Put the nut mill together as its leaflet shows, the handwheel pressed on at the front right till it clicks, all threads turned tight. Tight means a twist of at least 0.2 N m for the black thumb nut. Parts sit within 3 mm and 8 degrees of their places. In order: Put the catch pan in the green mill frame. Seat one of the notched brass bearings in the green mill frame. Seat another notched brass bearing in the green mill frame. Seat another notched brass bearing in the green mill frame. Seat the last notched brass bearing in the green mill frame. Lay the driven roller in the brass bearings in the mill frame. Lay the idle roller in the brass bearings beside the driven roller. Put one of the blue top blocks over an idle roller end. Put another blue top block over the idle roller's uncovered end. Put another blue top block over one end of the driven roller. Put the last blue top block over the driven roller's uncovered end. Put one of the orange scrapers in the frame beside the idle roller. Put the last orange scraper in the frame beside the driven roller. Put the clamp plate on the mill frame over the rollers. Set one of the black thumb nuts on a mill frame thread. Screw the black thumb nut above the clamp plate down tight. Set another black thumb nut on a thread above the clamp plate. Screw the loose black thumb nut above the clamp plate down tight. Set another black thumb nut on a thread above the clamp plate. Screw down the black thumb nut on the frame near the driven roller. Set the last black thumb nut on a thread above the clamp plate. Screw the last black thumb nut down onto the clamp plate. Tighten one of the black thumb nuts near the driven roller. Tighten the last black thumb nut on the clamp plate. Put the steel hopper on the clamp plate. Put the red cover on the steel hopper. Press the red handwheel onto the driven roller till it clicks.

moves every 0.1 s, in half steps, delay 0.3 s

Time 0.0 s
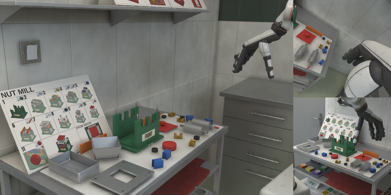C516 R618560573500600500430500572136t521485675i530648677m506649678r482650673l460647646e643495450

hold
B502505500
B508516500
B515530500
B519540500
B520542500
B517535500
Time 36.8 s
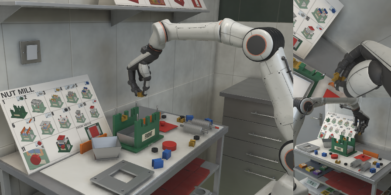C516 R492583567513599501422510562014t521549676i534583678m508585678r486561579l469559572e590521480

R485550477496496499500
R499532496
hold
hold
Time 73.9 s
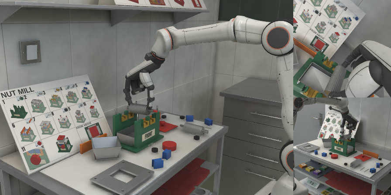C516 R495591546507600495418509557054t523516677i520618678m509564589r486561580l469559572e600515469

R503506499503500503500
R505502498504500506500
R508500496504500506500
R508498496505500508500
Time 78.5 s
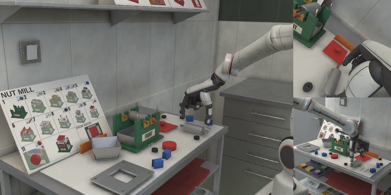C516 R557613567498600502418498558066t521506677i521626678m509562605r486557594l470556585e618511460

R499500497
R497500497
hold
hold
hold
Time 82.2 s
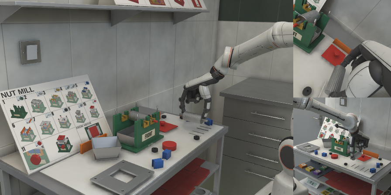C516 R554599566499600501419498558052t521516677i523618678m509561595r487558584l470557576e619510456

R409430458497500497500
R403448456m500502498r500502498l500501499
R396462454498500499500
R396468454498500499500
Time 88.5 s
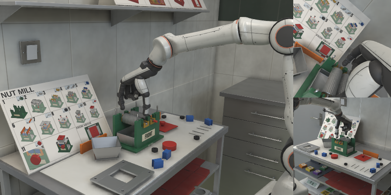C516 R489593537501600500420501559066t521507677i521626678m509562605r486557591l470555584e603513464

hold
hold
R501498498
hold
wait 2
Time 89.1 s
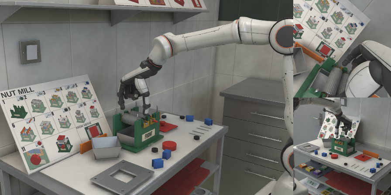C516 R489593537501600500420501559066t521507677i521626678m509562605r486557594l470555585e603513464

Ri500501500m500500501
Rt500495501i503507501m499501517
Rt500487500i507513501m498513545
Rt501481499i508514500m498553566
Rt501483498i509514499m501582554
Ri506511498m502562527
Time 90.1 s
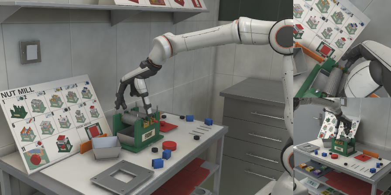C516 R489593537501600500420501559136t522485675i533648677m509637679r486557594l470555585e603513464

R519470483499498502500t500511501i500489501
R541456464499496502500t500514501i500487501m500489500
R564452440500494500500t500513500i500488500m500491500
R581458423500494500500t499512500i500489500m500488500
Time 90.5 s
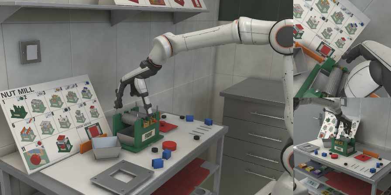C516 R489592536501600499419501559135t522487676i534645678m509642678r486557594l470555585e605512463

R588466415501492498500t499513500i500489500m500488500
R588490417499492497500t500513500i500489500m500488500
R586522421499492497500t500512500i500489500m500488500
R571560434499492497500t500510500i500489500m500488500
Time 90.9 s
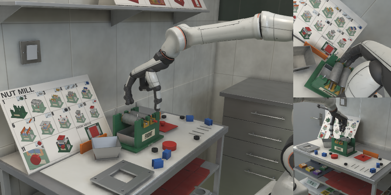C516 R503583523499600500417499556103t521504677i533629678m509627678r486557594l470555585e624510450

R549592454497492497500t500510500i500488500m500488500
R527612473497492497500t500509500i500488500m500488500
R512610490t500509500i500488500m500488500
R506598496498496499500t500509500i500487500m500488500
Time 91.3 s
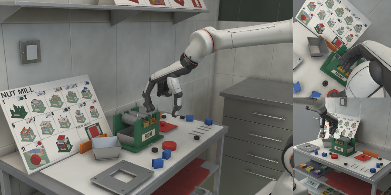C516 R519590507499600501414498551074t521519677i533615678m509612678r486557594l470555585e640513441

R502574501t500509500i500487500m500494500
R502548501t500510500i500494500m500495500
R502520501t500501500m500499500
Rt501508498i500495498m500493498r500500498l501500498
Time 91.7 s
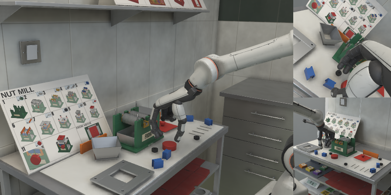C516 R522612504500600500412500548047t521530677i534599678m509597678r486557594l470555585e636512443

Rt500501500i500498500m500498500r499500500l501500500
Rt500504500
Rr500500501l500500501
Rt500509499i499495499m500496499r500500499l500500499
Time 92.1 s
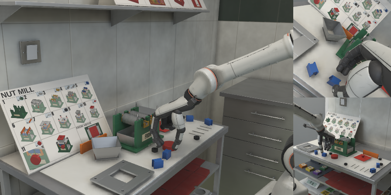C516 R522617505500600500412500548033t522537676i534592677m509592677r486557593l470555584e635512444

R502500501t500501500i500500499m501500500r501500500l501500500
R502504501500498500500i500501500m500501500l501500500
R502510501t500497501r500500501l500500501
R500518500502500501500
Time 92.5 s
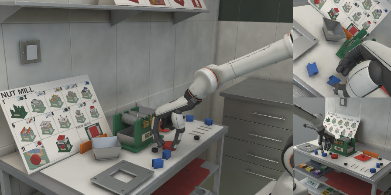C516 R522617505500600500412500548025t522543676i533590677m509590677r486557593l470555584e635512444

R500526500
R502532501
R502524501499500502500
hold
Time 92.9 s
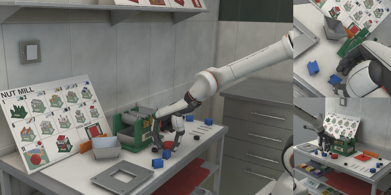C516 R522621505500600501412499547031t521540677i533593678m509593678r486557594l470555585e633511445

hold
hold
Rt500503500i500498500m500498500
Rt500506500i500495500m500495500
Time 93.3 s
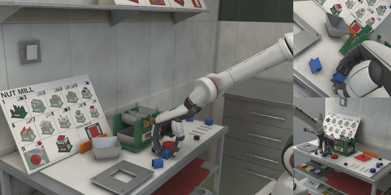C516 R522624505499600501412499547031t521540677i533593678m509593678r486557594l469555585e632511445

Rt500506500i500495500
Rt500505500i500495500m500495500
Rt500505500i500495500m500495500
Rt500505500i500495500m500495500
Rt500503499i500499500m500499500
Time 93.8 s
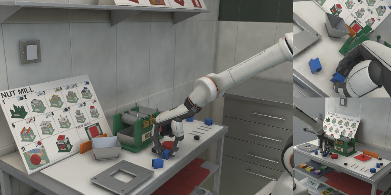C516 R522624505499600501412499547021t522546677i533588678m509588678r486557594l469555585e632511445

Rt501511496i499496498m500497498r500500497l501501497
Rt501518494i499493497m500494496r500500496l501501496
Rt501519494i499491497m499492496r500500496
R500496500i499490497m499491496r500500496l501501496
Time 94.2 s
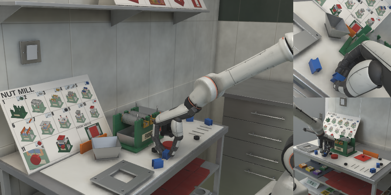C516 R522624505499600501412499547018t522546677i534586679m509586679r486557594l469555585e632511445

R499478502r500500496
R499454502t502518494i498491497r500500496l501501497
R495424509499502497500r500501496l500501497
R485402518496504494500
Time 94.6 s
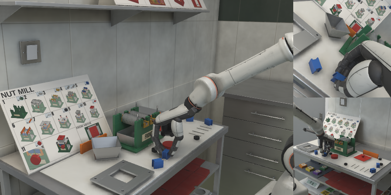C516 R522623505499600501412499547016t521548676i534585678m509586677r486557589l470557580e633511445

R471392534496506492500r500501496l500501497
R457398548495508492500
R444408561495508492500r499501496l500501497
R437420569495506492500
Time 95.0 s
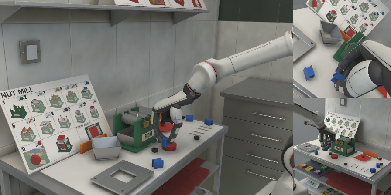C516 R519606507501600499413501549016t521549676i533586678m509586677r486558584l470558576e633512444

R433444574495508492500
R433468574496510492500r500502499l500500499
R451506554498508493500
R478534526499504497500
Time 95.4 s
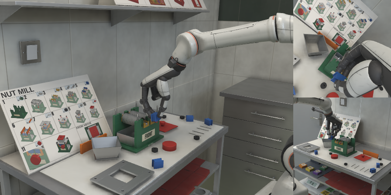C516 R507587520507600495416509553016t521549676i533586678m509586677r486559580l469559573e617510455

R495530509500502500500
hold
hold
hold
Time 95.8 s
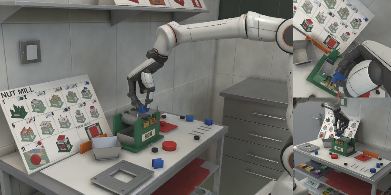C516 R498590530512599492419515557016t521549676i533586678m509586677r486560580l469559573e606512462

R507504498502500507500
R510510497502500511500
R510512497
R504508499
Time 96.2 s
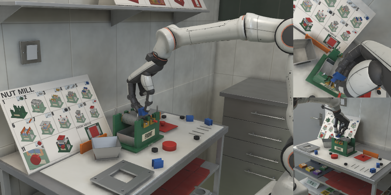C516 R498590530511599492419513557016t521549676i533586678m509586677r486560580l469559572e607512461

R502506501
R503504499
R505502498
R506498496
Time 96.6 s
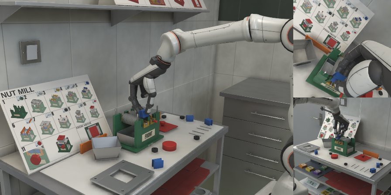C516 R499592530507600493419509557016t521549676i533586678m509586677r486560580l469559572e609511460

R508498496
R508500496
R508502496502500505500
R508506495507500509500
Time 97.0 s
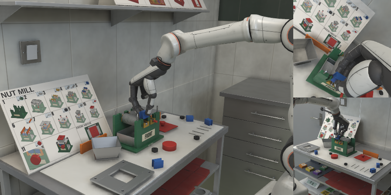C516 R500593529507600493419509557016t521549676i533586678m509586677r486560580l469559572e610511460

R508506495509500512500
R506508496510500514500
R505510498507500511500
R505510498504500506500
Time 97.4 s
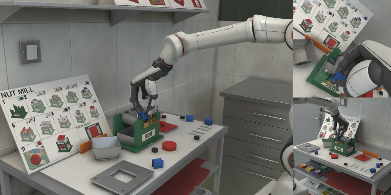C516 R500594529502600497418503558016t521549676i533586678m509586677r486560580l469559572e614511457

R503508499
R503504499
hold
hold
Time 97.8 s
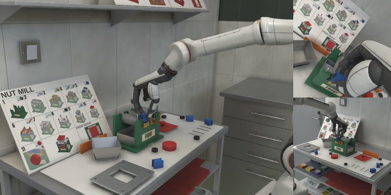C516 R501596528495600501418496558016t521549676i533586678m509586677r486560580l469559572e617510455

R502500501t501509498i499495499m500496499
Rt499500500i500499500m500499500
Rt500499500i500501500m500501500
Rt500499500i500502500m500502500
Rt500499500i500503500m500503500
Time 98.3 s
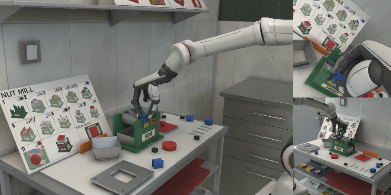C516 R501596528495600501418495558017t521548676i533586678m509586678r486560580l469559572e616510455

Rt500498500i500504500m500503500
Rt500494500i500506500m500505500r500500504l501498503
Ri500507500m500503500r500498505l501496505
Ri500506500r500496506l500499506
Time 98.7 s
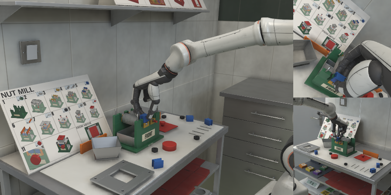C516 R501597528495600501418496558021t521546677i533587678m509589678r486560580l469559572e616510455

Ri500504500r500498508l500499504
R502488501r500500506l501500502
R502468501i500501501r500500506l501500502
R505444493500506500500i500498501l501500502
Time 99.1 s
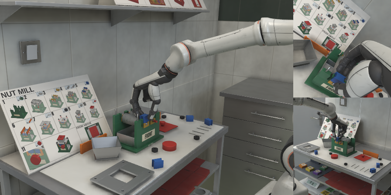C516 R501597528495600501418496558032t521540677i533594678m509592678r486557586l469556578e616510455

R508426477500516500500i500497500r500500503l500500502
R516440450499526497500l500500502
R525480420497534497500l500500503
R528522404499536497500
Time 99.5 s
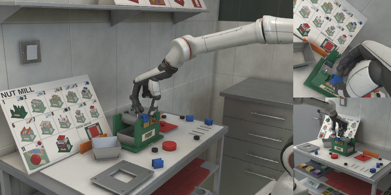C516 R501589528495600501420496560032t521540677i533595679m509592678r486557593l470556581e619510453

R529550402499532497500
R528566406498528495500l501499501
R526576410498526495500
R523582419497524497500
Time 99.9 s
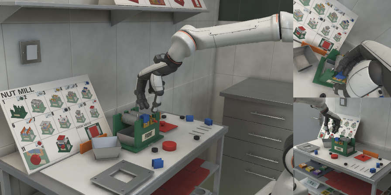C516 R506587511496600502438496578031t521540677i533593678m509592678r486557594l469556584e630511449

R521592431497524497500
R516588450497522497500
R508572471497516497500
R505548487497508497500
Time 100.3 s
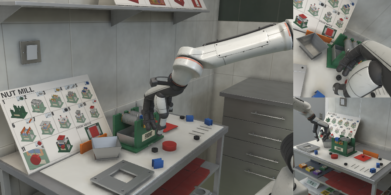C516 R511603492498600502454497589031t521540677i533593678m509592678r486557594l470555584e630511451

R503520497
R503504499498500499500
hold
hold
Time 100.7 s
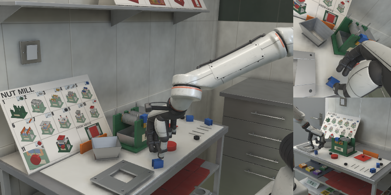C516 R513616487500600501464499593031t521540677i533593678m509592678r486557594l470555584e625510452

R502512501
R502526501
R502534501
R502530501
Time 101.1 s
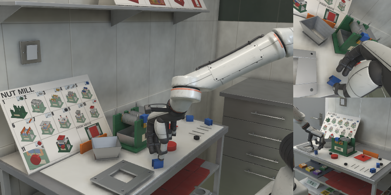C516 R513617487500600501464499593031t521540677i533593678m509592678r486557594l470555584e624510452

R502516501500500500500
hold
hold
Rt500503500i500498500m500498500
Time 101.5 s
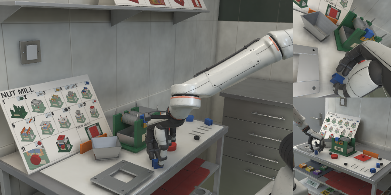C516 R513624487500600500464500593031t521540677i533593678m509592678r486557594l470555584e621510452

Rt500505500i500496500m500495500
Rt500505500i500496500
Rt500505500i500496500m500495500
Rt500505500i500496500m500495500
Ri500496500m500495500
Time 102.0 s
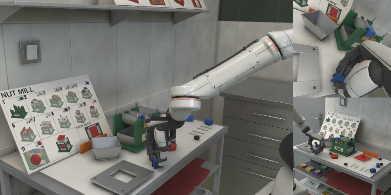C516 R513624487500600500464500593023t521544677i533589678m509588678r486557594l470555584e621510452

Rt500499500i500495500m501500500
Rt500505498i500499499m500498498r500500499
Rt501513496i499496498m500495497r500500496l500501497
Rt502521494i499494498m499491497l501500496
